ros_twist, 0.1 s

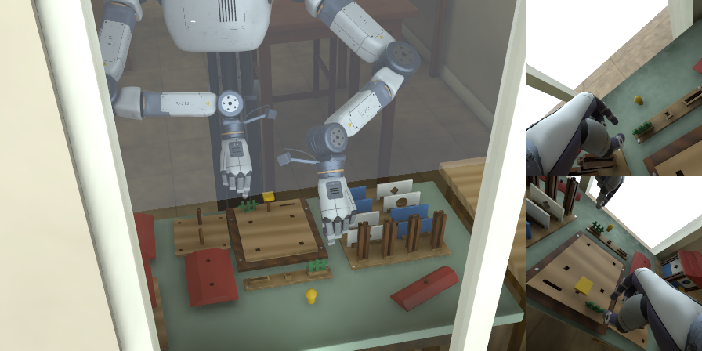R 406 82 86, -5 -2 -100, 98 21 -5, 11, tips 15 28 125, 15 65 125, 6 43 74, -10 40 66, -21 39 59. L 609 296 106, -1 0 -100, -98 -20 1, 8, tips 16 -30 123, 16 -64 124, 6 -43 71, -10 -40 63, -21 -39 57. Base. Camera 1729 257 1066, -81 -8 -57, -6 100 -4

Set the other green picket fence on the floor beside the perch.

right_twist: {linear: {x: 0.100, y: -0.130, z: 0.084}, angular: {x: 0.01, y: -0.02, z: -0.15}}
right_gripper: {position: 0.011}
right_thumb: {thumb_x: 0.000, thumb_y: 0.000, thumb_z: 0.000}
right_index: {index_x: 0.000, index_y: 0.000, index_z: 0.000}
right_middle: {middle_x: 0.000, middle_y: 0.000, middle_z: 0.000}
right_ring: {ring_x: 0.000, ring_y: 0.000, ring_z: 0.000}
right_little: {little_x: 0.000, little_y: 0.000, little_z: 0.000}
left_twist: {linear: {x: 0.019, y: -0.047, z: -0.095}, angular: {x: 0.00, y: 0.04, z: 0.10}}
left_gripper: {position: 0.018}
left_thumb: {thumb_x: 0.000, thumb_y: 0.000, thumb_z: 0.000}
left_index: {index_x: 0.000, index_y: 0.000, index_z: 0.000}
left_middle: {middle_x: 0.000, middle_y: 0.000, middle_z: 0.000}
left_ring: {ring_x: 0.000, ring_y: 0.000, ring_z: 0.000}
left_little: {little_x: 0.000, little_y: 0.000, little_z: 0.000}
cmd_vel: {linear: {x: 0.000, y: 0.000}, angular: {z: 0.00}}
